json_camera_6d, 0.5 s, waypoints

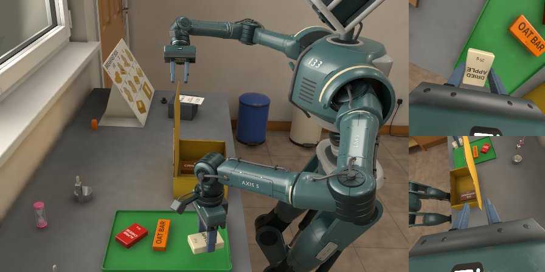R -87 -199 1405, -1 96 -28, -100 -2 -2, 34. L 5 256 1001, -5 88 47, -34 -46 82, 51. Base. Camera 761, 4 -88 -46
{"right": {"position": [-0.087, -0.199, 1.405], "rotation": [0.028, -0.279, -0.960, -1.000, -0.016, -0.025], "gripper": 0.034}, "left": {"position": [0.005, 0.256, 1.001], "rotation": [-0.938, 0.121, -0.324, -0.342, -0.456, 0.821], "gripper": 0.051}, "base": [0.000, 0.000, 0.000]}

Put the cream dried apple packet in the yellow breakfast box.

{"right": {"position": [-0.087, -0.199, 1.405], "rotation": [0.028, -0.279, -0.960, -1.000, -0.016, -0.024], "gripper": 0.034}, "left": {"position": [0.006, 0.227, 0.992], "rotation": [-0.940, 0.122, -0.318, -0.337, -0.457, 0.823], "gripper": 0.048}, "base": [0.000, 0.000, 0.000]}
